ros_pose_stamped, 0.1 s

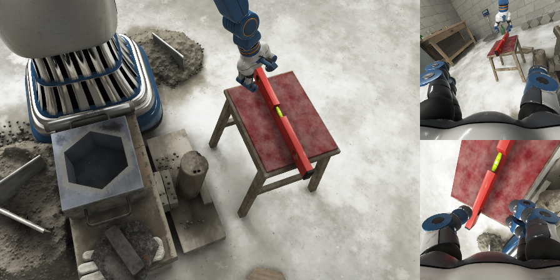R 530 -435 222, 34 -13 -93, -88 -38 -27, 53, tips 0 -39 116, 15 37 117, -15 37 117. L 388 108 281, 42 -90 -7, -86 -38 -35, 115, tips 0 72 116, 15 -71 117, -15 -71 117. Camera 139 -1022 1069, 19 44 -88, 95 -32 4
right_pose: {position: {x: 0.5298, y: -0.4354, z: 0.2224}, orientation: {x: -0.811, y: 0.555, z: -0.181, w: 0.044}}
right_gripper: {position: 0.0534}
right_thumb: {thumb_x: 0.0000, thumb_y: -0.0388, thumb_z: 0.1157}
right_index: {index_x: 0.0153, index_y: 0.0371, index_z: 0.1171}
right_middle: {middle_x: -0.0153, middle_y: 0.0371, middle_z: 0.1171}
left_pose: {position: {x: 0.3877, y: 0.1076, z: 0.2815}, orientation: {x: 0.538, y: -0.496, z: 0.631, w: 0.257}}
left_gripper: {position: 0.1146}
left_thumb: {thumb_x: 0.0000, thumb_y: 0.0720, thumb_z: 0.1156}
left_index: {index_x: 0.0152, index_y: -0.0707, index_z: 0.1173}
left_middle: {middle_x: -0.0152, middle_y: -0.0707, middle_z: 0.1173}

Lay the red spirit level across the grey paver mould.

right_pose: {position: {x: 0.5533, y: -0.4375, z: 0.2090}, orientation: {x: -0.751, y: 0.633, z: -0.186, w: 0.001}}
right_thumb: {thumb_x: 0.0000, thumb_y: -0.0391, thumb_z: 0.1158}
right_index: {index_x: 0.0153, index_y: 0.0370, index_z: 0.1172}
right_middle: {middle_x: -0.0153, middle_y: 0.0370, middle_z: 0.1172}
left_pose: {position: {x: 0.3877, y: 0.1075, z: 0.2815}, orientation: {x: 0.538, y: -0.496, z: 0.631, w: 0.257}}
